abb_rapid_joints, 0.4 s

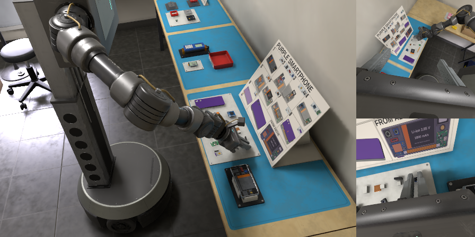R joints 76 48 -123 89 -2 -27 -75, 639 -351 27, 69 14 -71, 20 -98 0, 9. L joints 127 37 -60 127 -72 21 -40, 395 69 602, 38 -65 -66, -89 -46 -6, 110. Torso joints 815. Base. Camera 459 -1164 958, -6 72 -69, 100 1 -7
T_ROB_R: MoveAbsJ [75.8,48.3,-123.2,89.4,-2.1,-26.7,-75.3], vmax, fine, tool0;
T_ROB_R: g_MoveTo 9.4;
T_ROB_L: MoveAbsJ [126.7,36.7,-59.6,126.5,-72.0,21.0,-39.9], vmax, fine, tool0;
T_ROB_L: g_MoveTo 110.0;
Set_torso [814.7];
Set_base [0.0,0.0,0.0];

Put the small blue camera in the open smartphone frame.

T_ROB_R: MoveAbsJ [77.7,50.1,-122.9,91.5,-4.0,-26.6,-75.1], vmax, fine, tool0;
T_ROB_R: g_MoveTo 8.4;
T_ROB_L: MoveAbsJ [126.7,36.6,-59.6,126.6,-72.0,21.0,-39.9], vmax, fine, tool0;
